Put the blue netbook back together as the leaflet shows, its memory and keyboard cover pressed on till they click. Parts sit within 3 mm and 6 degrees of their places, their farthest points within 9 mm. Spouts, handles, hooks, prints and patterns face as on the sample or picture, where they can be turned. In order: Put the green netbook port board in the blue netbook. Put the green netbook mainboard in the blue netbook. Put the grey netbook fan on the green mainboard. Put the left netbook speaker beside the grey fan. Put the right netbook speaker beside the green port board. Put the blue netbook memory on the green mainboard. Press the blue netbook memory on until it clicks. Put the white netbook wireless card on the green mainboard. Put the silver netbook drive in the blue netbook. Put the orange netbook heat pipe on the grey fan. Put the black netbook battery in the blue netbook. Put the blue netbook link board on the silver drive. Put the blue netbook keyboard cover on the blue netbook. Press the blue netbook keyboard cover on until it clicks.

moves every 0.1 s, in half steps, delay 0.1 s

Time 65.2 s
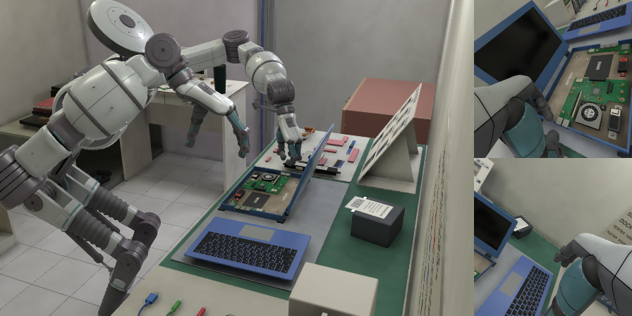C524 R484606516500600499594499466119t521486652i530630654m506630655e369613488 L545670630496600501449497586009t524463634i527424635m509445593e495592757

L611500560501446494500t500498499i500502499m500500499e492478505
L615500557501448494500i500499500m499500500e498486496
L616502556501450494500t500499500i500501500m499500500e503492488
L616506556501454494500t500498499i500502499m500500499e508498479
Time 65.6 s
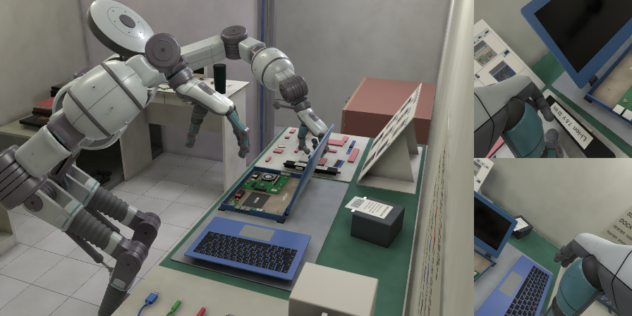C524 R484606515500600499594499466119t521486652i530630654m506630655e369613488 L570671643498600500420499560007t524462633i527424635m508446593e495589757

L607514550500460496500t501496498i501505498m501500496e512508477
L597522544500468496500t500499501i500499501m501500501e513520478
L570526531500478496500i500497501m500500502e511520481
L536534514502488497500e510516483
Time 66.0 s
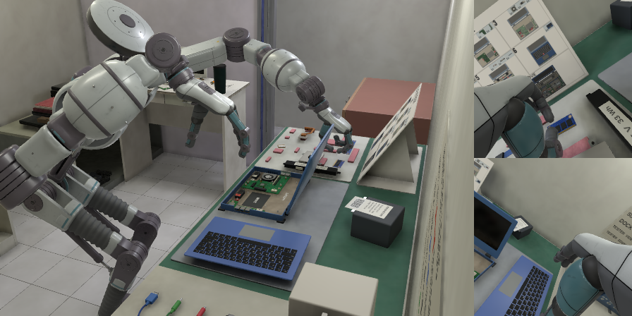C524 R484606516500600499594500466119t521486652i530630654m506630655e370613488 L590675653500600499408500539005t525460633i527425635m509446592e497592753

L513522501502494497500
hold
hold
hold
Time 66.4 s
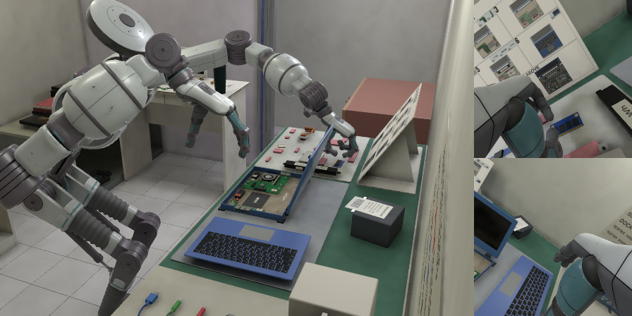C524 R484606515500600499594499466119t521486652i530630654m506630655e369612488 L592678654501600500407501536006t524461633i527423635m508446593e498593752

L500502500
L499512497
L499522495498502499500
L499522495
